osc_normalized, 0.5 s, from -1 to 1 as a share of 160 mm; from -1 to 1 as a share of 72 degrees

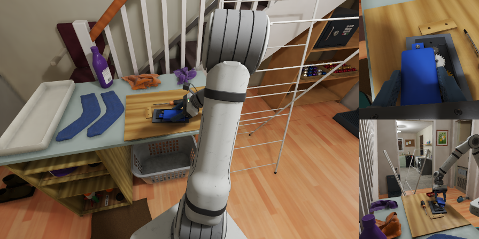R 476 -169 55, 48 59 -65, 81 -58 8, 52. Camera -8 106 568, 60 -38 -70, -53 -85 0

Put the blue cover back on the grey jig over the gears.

[-0.009, -0.005, -0.014, 0.037, 0.043, 0.001, 0.10]
